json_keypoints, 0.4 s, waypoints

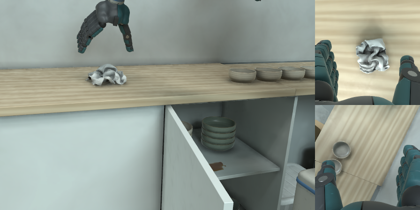R 692 38 1248, 8 42 -90, 86 43 28, 156, tips 0 -96 181, 43 93 184, 14 93 184, -14 93 184, -43 93 184. L 677 610 1025, 47 12 -87, 2 -99 -12, 156, tips 0 97 180, 43 -93 183, 14 -93 183, -14 -93 183, -43 -93 183. Camera -563 826 1164, 90 -31 -29, -32 -95 3
{"right": {"points": [682.7, -13.2, 1356.7, 616.7, -0.6, 1223.8, 767.8, 75.9, 1273.1], "thumb": [0.0, -95.8, 180.6], "index": [42.7, 92.9, 183.7], "middle": [14.2, 92.9, 183.7], "ring": [-14.2, 92.9, 183.7], "little": [-42.7, 92.9, 183.7]}, "left": {"points": [620.5, 595.7, 1129.4, 678.6, 522.3, 1013.5, 675.6, 697.3, 1035.5], "thumb": [0.0, 96.6, 180.3], "index": [42.7, -93.4, 183.4], "middle": [14.2, -93.4, 183.4], "ring": [-14.2, -93.4, 183.4], "little": [-42.7, -93.4, 183.4]}}

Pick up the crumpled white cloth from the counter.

{"right": {"points": [688.4, -15.0, 1364.0, 623.2, -2.0, 1230.7, 774.2, 74.1, 1281.0]}, "left": {"points": [624.3, 599.7, 1125.7, 685.5, 527.7, 1010.6, 682.0, 702.4, 1034.6], "thumb": [0.0, 96.6, 180.2]}}
